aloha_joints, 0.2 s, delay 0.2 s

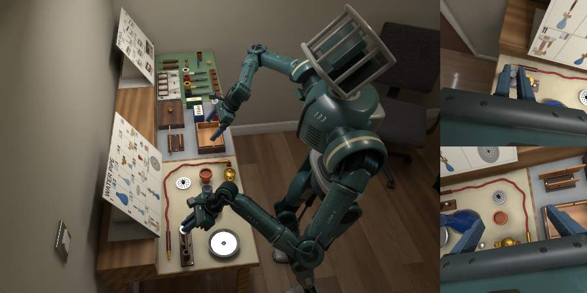R joints 70 61 -77 132 46 -79 -110, 454 -209 247, 59 4 -81, 5 -100 -1, 110. L joints 41 37 -36 103 28 -80 -143, 590 235 222, 66 1 -75, 0 -100 -1, 12. Torso joints 481. Base. Camera 563 926 1291, -9 -70 -71, -99 13 0
[0.707, 0.638, -0.635, 1.802, 0.492, -1.401, -2.489, 0.11, 1.218, 1.064, -1.339, 2.302, 0.811, -1.375, -1.928, 1.00, 0.481, 0.000, 0.000, 0.000]

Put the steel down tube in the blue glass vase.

[0.701, 0.656, -0.643, 2.053, 0.551, -1.553, -2.452, 0.00, 1.217, 1.064, -1.340, 2.302, 0.810, -1.373, -1.928, 1.00, 0.481, 0.000, 0.000, 0.000]
